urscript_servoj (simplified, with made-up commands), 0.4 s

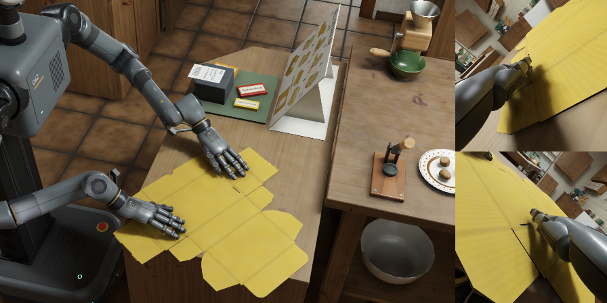R joints -11 39 -32 125 -14 -58 54, 478 -203 767, 23 -1 -97, 97 -4 23, 29, tips 58 103 74, 33 142 97, 6 155 99, -22 145 97. L joints 23 34 -42 101 23 -45 23, 611 73 767, 20 -12 -97, -83 50 -23, 28, tips 58 -103 74, 33 -142 98, 6 -154 100, -22 -144 97. Torso joints 595. Base. Camera 861 -1195 2179, -12 69 -72, 98 21 4
right: servoj([-0.1943, 0.6760, -0.5603, 2.1882, -0.2366, -1.0209, 0.9486])
right: rq_move(178)
right: set_thumb([0.058, 0.103, 0.074])
right: set_index([0.033, 0.142, 0.097])
right: set_middle([0.006, 0.155, 0.099])
right: set_ring([-0.022, 0.145, 0.097])
left: servoj([0.3960, 0.6016, -0.7384, 1.7556, 0.4061, -0.7800, 0.4037])
left: rq_move(179)
left: set_thumb([0.058, -0.103, 0.074])
left: set_index([0.033, -0.142, 0.098])
left: set_middle([0.006, -0.154, 0.100])
left: set_ring([-0.022, -0.144, 0.097])
set_torso([0.595])
set_base([0.000, 0.000, 0.0000])

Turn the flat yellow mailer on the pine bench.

right: servoj([-0.1855, 0.6764, -0.5633, 2.1769, -0.2174, -1.0302, 0.9414])
right: rq_move(188)
right: set_thumb([0.058, 0.103, 0.075])
right: set_index([0.033, 0.140, 0.098])
right: set_middle([0.006, 0.151, 0.103])
right: set_ring([-0.022, 0.145, 0.096])
left: servoj([0.4018, 0.5966, -0.7434, 1.7403, 0.4107, -0.7862, 0.4036])
left: rq_move(184)
left: set_index([0.033, -0.143, 0.094])
left: set_middle([0.006, -0.152, 0.102])
left: set_ring([-0.021, -0.143, 0.098])
set_base([0.000, 0.000, 0.0001])
